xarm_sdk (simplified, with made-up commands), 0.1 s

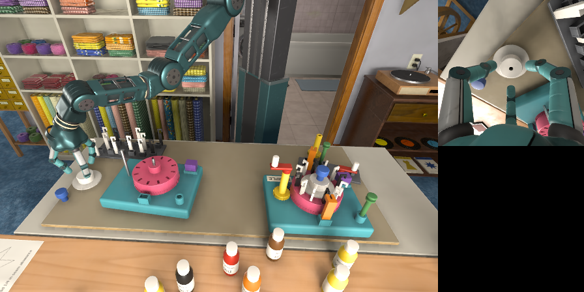R 673 141 66, 0 0 -100, -96 27 0, 59, tips 0 -37 152, 33 19 152, -33 19 152. Base. Camera 570 830 559, -39 -70 -59, -87 49 0
arm.set_servo_cartesian([672.7, 141.1, 66.1, 179.9, 0.1, -105.6])
arm.set_gripper_position(338)
arm.move_thumb(0.0, -37.5, 152.4)
arm.move_index(32.8, 18.9, 152.1)
arm.move_middle(-32.6, 18.8, 152.3)
base.move(0.0, 0.0, 0.0)

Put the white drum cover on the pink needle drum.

arm.set_servo_cartesian([672.7, 141.2, 65.0, 179.9, 0.1, -104.6])
arm.move_thumb(0.0, -37.4, 152.4)
arm.move_index(33.1, 18.5, 152.0)
arm.move_middle(-32.5, 18.7, 152.2)
base.move(0.1, 0.0, 0.0)
